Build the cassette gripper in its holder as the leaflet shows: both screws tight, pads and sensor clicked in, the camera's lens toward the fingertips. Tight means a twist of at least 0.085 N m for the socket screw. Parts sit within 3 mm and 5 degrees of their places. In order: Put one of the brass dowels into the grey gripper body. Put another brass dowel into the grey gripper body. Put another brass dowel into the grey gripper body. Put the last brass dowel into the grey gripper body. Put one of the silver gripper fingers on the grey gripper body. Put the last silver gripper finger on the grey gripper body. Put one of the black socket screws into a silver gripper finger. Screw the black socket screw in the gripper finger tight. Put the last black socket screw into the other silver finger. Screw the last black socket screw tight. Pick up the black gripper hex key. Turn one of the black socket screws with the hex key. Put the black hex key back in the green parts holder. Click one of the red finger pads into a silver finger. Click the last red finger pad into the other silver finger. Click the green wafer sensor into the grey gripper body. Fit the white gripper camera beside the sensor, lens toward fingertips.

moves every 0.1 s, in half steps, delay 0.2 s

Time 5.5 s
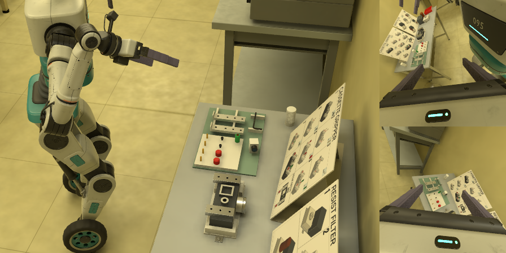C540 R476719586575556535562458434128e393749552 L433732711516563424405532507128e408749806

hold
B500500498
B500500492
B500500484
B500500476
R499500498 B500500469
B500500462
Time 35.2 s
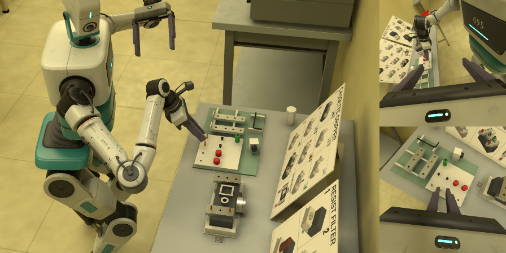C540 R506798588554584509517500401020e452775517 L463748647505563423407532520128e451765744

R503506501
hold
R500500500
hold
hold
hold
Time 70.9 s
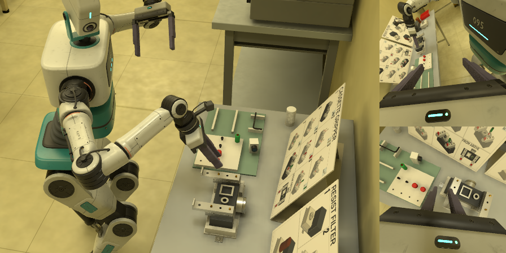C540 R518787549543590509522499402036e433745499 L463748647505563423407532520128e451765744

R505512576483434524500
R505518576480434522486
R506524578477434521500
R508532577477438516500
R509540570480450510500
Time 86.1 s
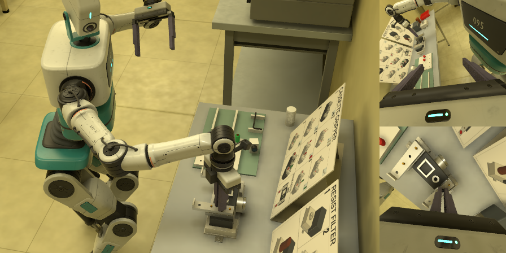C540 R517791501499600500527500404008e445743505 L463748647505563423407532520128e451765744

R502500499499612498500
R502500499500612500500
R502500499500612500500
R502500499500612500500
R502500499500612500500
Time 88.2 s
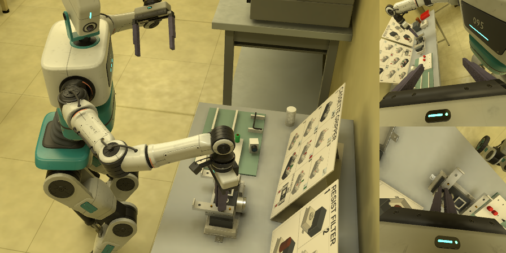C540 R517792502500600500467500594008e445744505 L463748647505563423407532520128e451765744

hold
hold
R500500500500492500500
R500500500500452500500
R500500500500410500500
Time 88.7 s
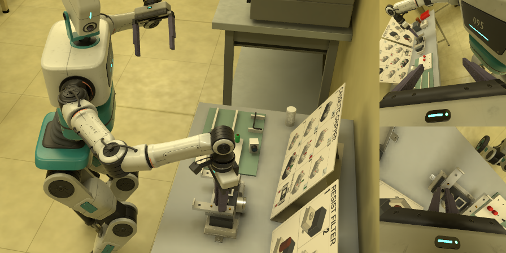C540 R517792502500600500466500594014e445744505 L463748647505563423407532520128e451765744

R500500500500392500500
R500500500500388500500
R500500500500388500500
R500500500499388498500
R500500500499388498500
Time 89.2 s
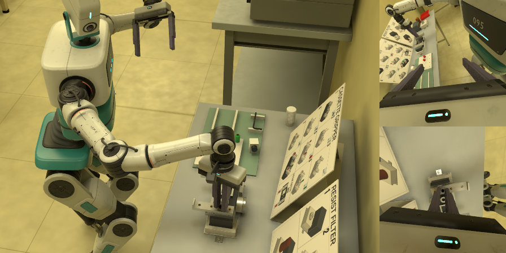C540 R517792502500600501406500533014e445744505 L463748647505563423407532520128e451765744

R499500498500388500500
R500500500500388500500
R500500500500388500500e500492500
R500500500500388500500
R502500499500388500500
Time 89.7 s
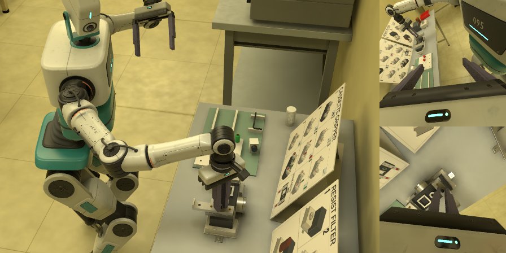C540 R517792502500600500426500432014e445743505 L463748647505563423407532520128e451765744

R502500499500388500500
R500500500502388499500
R498500501502388499500
R500500500500388500500
R500500500500388500500
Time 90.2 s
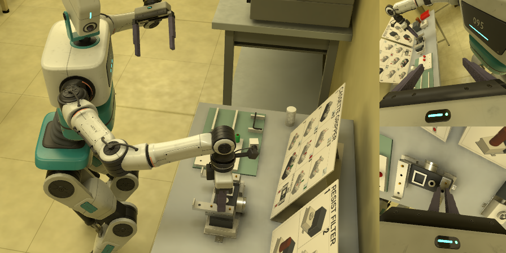C540 R517792501500600500525500403014e445743505 L463748647505563423407532520128e451765744

R501500502500390500500
R500500500500390500500
R500500500500388500500
R500500500500388500500e497492499
R500500500500388500500
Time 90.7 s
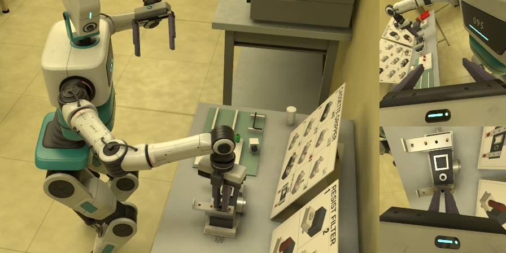C540 R517792502500600500597500476014e445743505 L463748647505563423407532520128e451765744

R500498500500388500500
R500500500500394500500
R500500500500424500500
R500500500500458500486
R500500500500482500500
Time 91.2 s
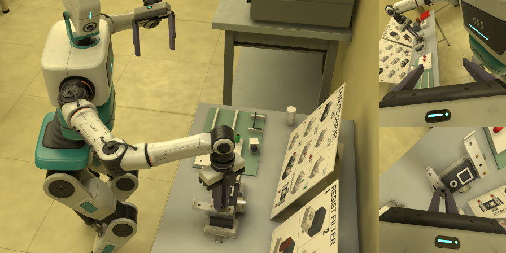C540 R517792502500600500571500570014e445742505 L463748647505563423407532520128e451765744

hold
hold
R500500500500508500500
R500502500500548500500
R500502500500592500500
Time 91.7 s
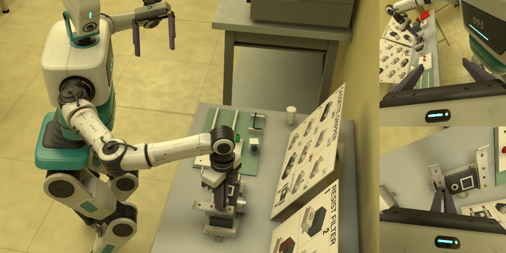C540 R517791501500600500563500578008e445742505 L463748647505563423407532520128e451765744

R500502500500608500500
R500502500500610500500
R500502500500612500500
R501502502500612500500
R501502502500612500500e503496501
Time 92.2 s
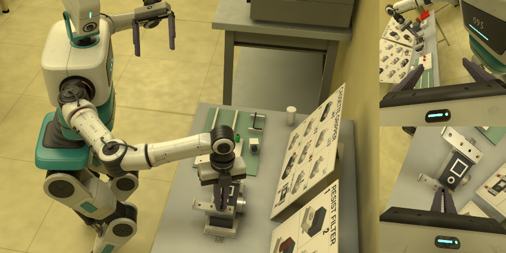C540 R517791501500600500600500500008e445743505 L463748647505563423407532520128e451765744

R500502500502612499500
R500502500502612499500
R500502500500612500500
R501502502500612500500
R503502501500612500500
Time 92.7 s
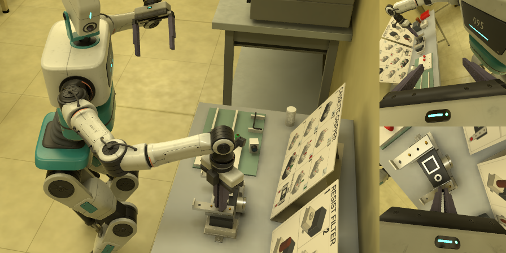C540 R517791501500600500548500412008e445743505 L463748647505563423407532520128e451765744

R502502499500610500500
R502502499500610500500
R502502499500612500500
R502502499500612500500e500494500
R502502499500612500500
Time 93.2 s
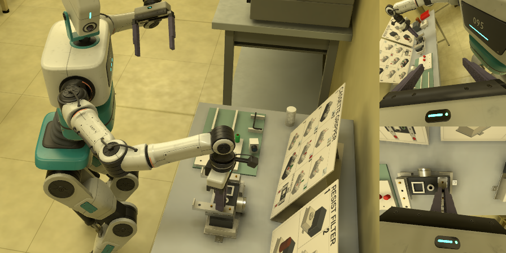C540 R517792502500600500446500416008e445744505 L463748647505563423407532520128e451765744

R502502499500612500500
R502502499500612500500
R502502499500612500500
R500502500500612500500
R500502500500612500500
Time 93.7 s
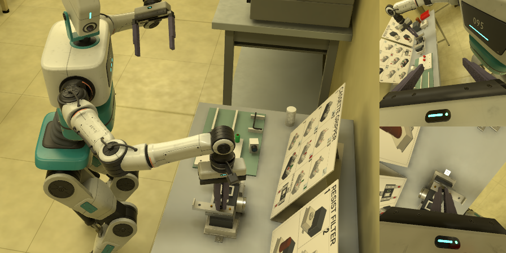C540 R517792502500600500400500508008e445743505 L463748647505563423407532520128e451765744

R500502500500612500500
R500502500500606500500
R500502500501576502500
R500502500501542502500
R500502500500518500500
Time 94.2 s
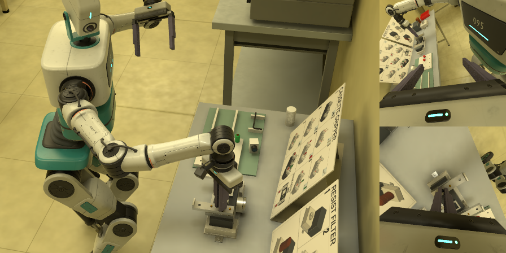C540 R517792502500600500455500589008e445744505 L463748647505563423407532520128e451765744

hold
hold
R500502500500498500514
R500502500500498500506
hold
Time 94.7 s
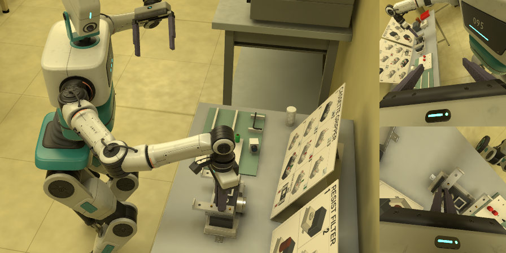C540 R517792502500600500467500594008e445744505 L463748647505563423407532520128e451765744

R500502500500500500500
hold
hold
R500500500500492500500
R500500500500452500500
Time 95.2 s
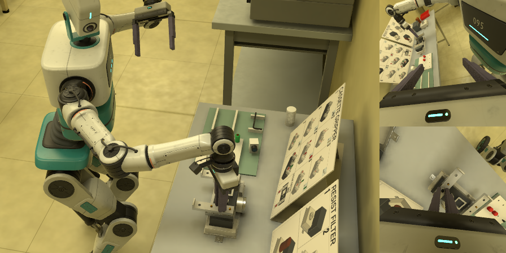C540 R517792502500600500467500594014e445744505 L463748647505563423407532520128e451765744

R500500500500410500500
R500500500500392500500e500494500
R500500500500388500500
R502498499500388500500
R500500500500388500500
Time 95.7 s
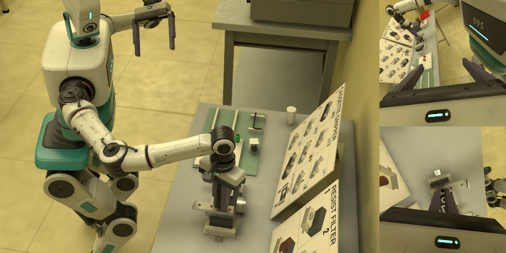C540 R517792502500600500409500542014e445744505 L463748647505563423407532520128e451765744

R500500500500388500500
R499500498500388500500
R500500500499388498500
R500500500499390498500
R500500500500390500500e497492499
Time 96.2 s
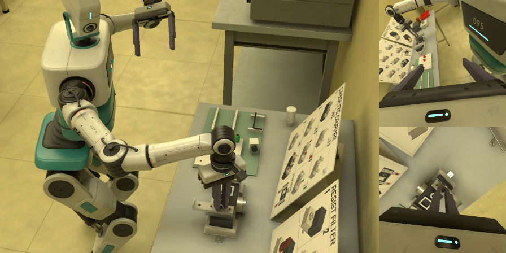C540 R517792502500600500420500440014e445744505 L463748647505563423407532520128e451765744

R500500500500388500500
R500500500500388500500
R500500500500388500500
R503500501500388500500
R500500500500388500500
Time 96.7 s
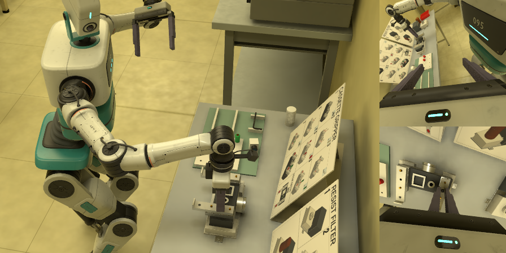C540 R517792501500600500514500401014e444743505 L463748647505563423407532520128e451765744

R500500500500388500500
R500500500500388500500
R500500500500388500500
R500500500500388500500
R500500500500388500500
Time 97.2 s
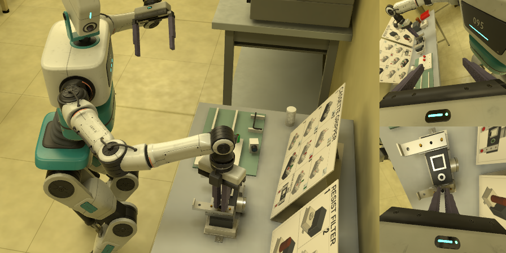C540 R517792501500600500594500466014e444743505 L463748647505563423407532520128e451765744

R500500500500388500500
R500500500500390500500
R500500500498396501500e503490501
R500500500498424501500
R500498500500458500486
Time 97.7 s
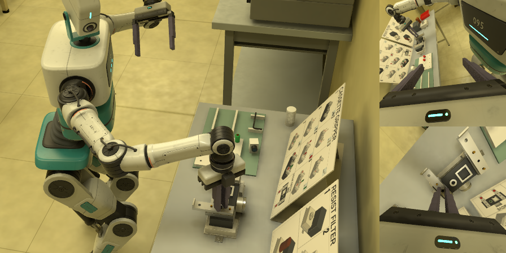C540 R517792501500600500576500565014e444742505 L463748647505563423407532520128e451765744

R500500500500482500500
hold
hold
hold
hold
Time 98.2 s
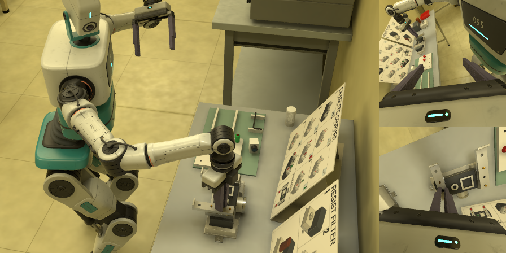C540 R517792501500600500562500578008e444742505 L463748647505563423407532520128e451765744

R500502500500508500500
R500502500500548500500
R500502500500590500500
R500502500500608500500
R501502502500610500500
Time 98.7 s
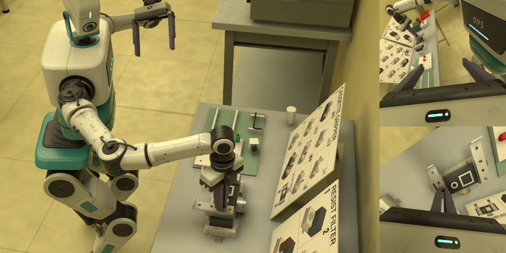C540 R517792501500600500586500551007e444742505 L463748647505563423407532520128e451765744

R501502502500612500500
R501502502502612499500
R501502502502612499500
R501502502502612499500
R501502502500612500500
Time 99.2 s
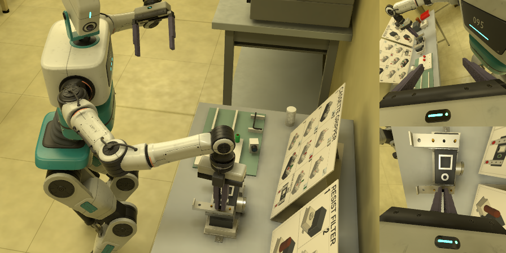C540 R517792501500600500586500449007e445743505 L463748647505563423407532520128e451765744

R501502502500612500500
R503502501500610500500e498494501
R503502501500610500500
R503502501499612498500
R502502499499612498500
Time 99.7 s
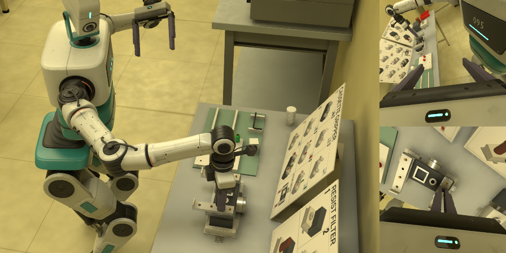C540 R517792501499600500496500400007e445743505 L463748647505563423407532520128e451765744

R502502499500612500500
R502502499500612500500
R502502499499612498500
R502502499499612498500
R502502499500612500500
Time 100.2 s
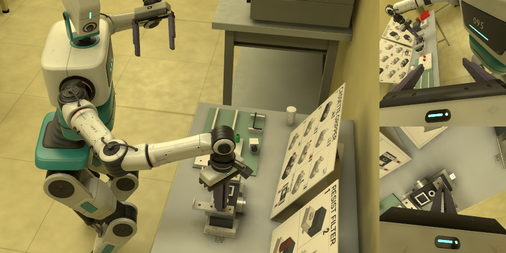C540 R517792502500600500410500456007e445743505 L463748647505563423407532520128e451765744

R502502499500612500500
R502502499500612500500
R502502499500612500500e500496500
R500502500500612500500
R500502500500606500500
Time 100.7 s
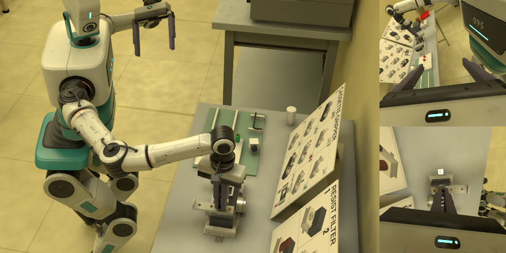C540 R517792502500600500419500558007e445744505 L463748647505563423407532520128e451765744

R500502500500576500500
R500502500500542500500
hold
R500502500500504500500
hold
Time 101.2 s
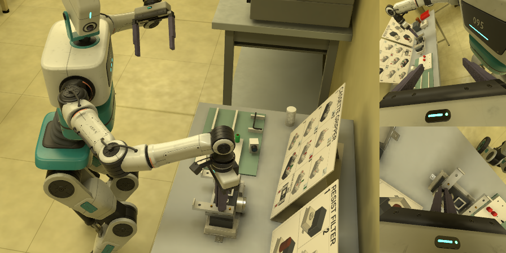C540 R518792502500600500466500594007e445744505 L463748647505563423407532520128e451765744

hold
hold
R500502500500500500514
R500502500500500500506
hold
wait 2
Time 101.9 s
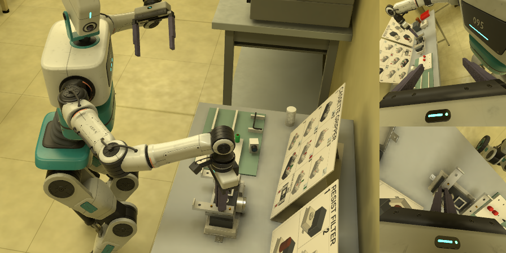C540 R518792502500600500467500594007e445744505 L463748647505563423407532520128e451765744

R500500500500498500500
R500498500500488500500
R500498500500448500500
R500500500500406500500
R500500500500390500500
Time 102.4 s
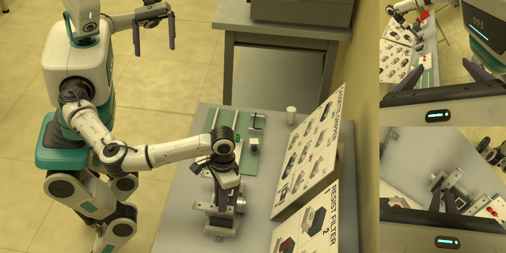C540 R517792502500600500458500591013e445744505 L463748647505563423407532520128e451765744

R500500500500388500500
R500500500500388500500
R500500500500390500500
R500500500500390500500
R500500500500388500500e497490499
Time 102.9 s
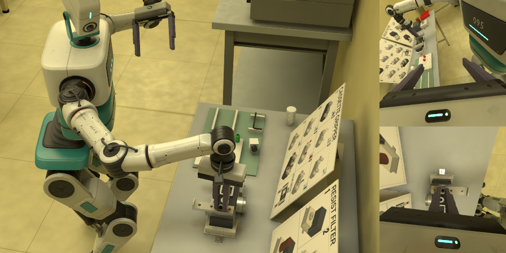C540 R517792502500600500400500509013e445744505 L463748647505563423407532520128e451765744

R500500500500388500500
R499500498499388498500
R500502500500388500500
R500500500500388500500
R500500500502388499500
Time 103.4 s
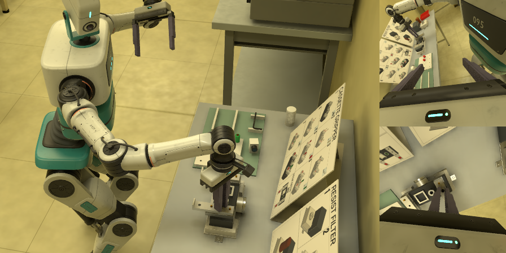C540 R517792501500600500444500417013e445743505 L463748647505563423407532520128e450765744

R500500500500388500500
R500500500500388500500
R501500502500388500500
R500500500500388500500
R500500500500388500500
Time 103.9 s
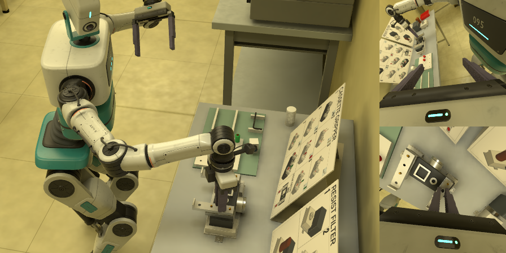C540 R517792502500600500547500412013e445743505 L463748647505563423407532520128e450765744

R500500500500390500500
R500500500500390500500
R500500500500388500500
R500500500500388500500
R500500500500388500500
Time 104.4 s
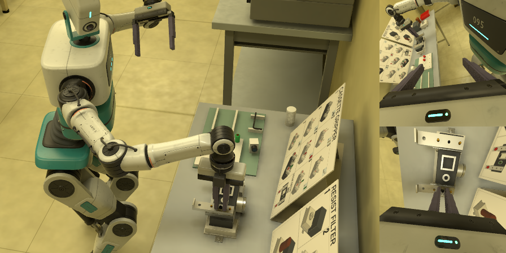C540 R517792502500600500600500499013e444743505 L463748647505563423407532520128e450765744

R500500500500396500500
R500500500500428500500e503490501
R500500500500462500486
R500498500500484500500
hold
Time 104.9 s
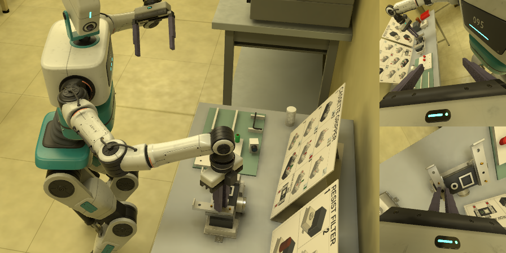C540 R517792502500600500565500576013e444742505 L463748647505563423407532520128e451765744

hold
R500500500500512500500
R500500500500552500500
R500500500500592500500
R500500500500610500500
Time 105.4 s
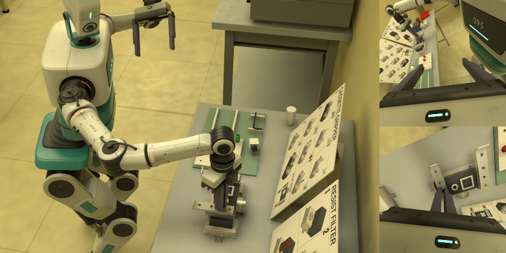C540 R517792502500600500569500572008e444742505 L463748647505563423407532520128e451765744

R500500500500612500500
R500500500500612500500
R500500500500612500500
R500500500500612500500
R500500500500612500500
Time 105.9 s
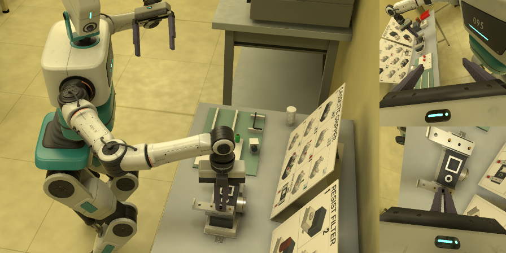C540 R517792502500600500597500477008e444743505 L463748647505563423407532520128e451765744

R500500500500610500500
R500500500500610500500
R500500500500612500500e500494500
R500500500500612500500
R500500500500612500500
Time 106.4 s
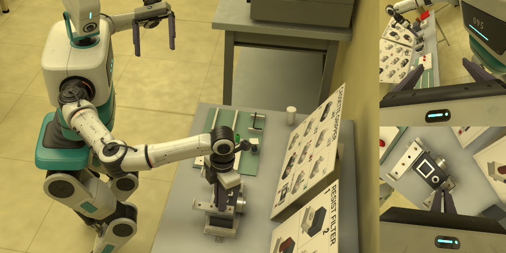C540 R517792502500600500526500403008e445743505 L463748647505563423407532520128e451765744

R500500500500612500500
R500500500500612500500
R500500500500612500500
R500500500500612500500
R500500500500612500500
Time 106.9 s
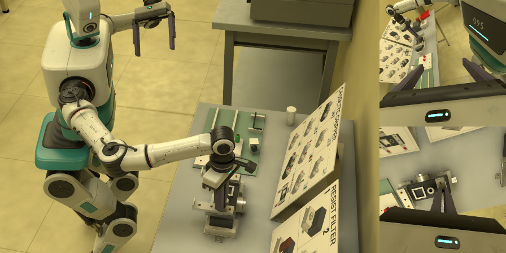C540 R517792501500600500427500432008e445743505 L463748647505563423407532520128e451765744

R500500500500612500500
R500500500500612500500
R500500500500612500500
R500500500500612500500e500494500
R500500500500614500500
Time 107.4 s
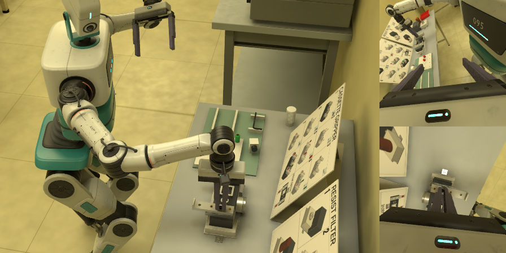C540 R517792501500600500405500531008e445744505 L463748647505563423407532520128e451765744

R500500500502606499500
R500500500502574499500
R500500500500540500500
R500500500500516500500
hold
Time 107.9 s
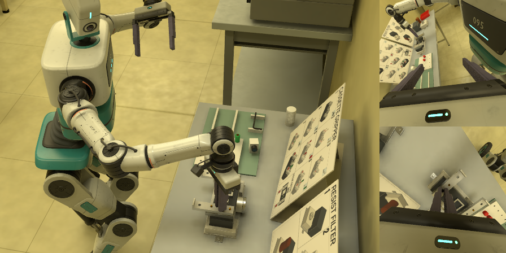C540 R517792502500600500463500593008e445744505 L463748647505563423407532520128e451765744

hold
hold
hold
hold
hold
hold
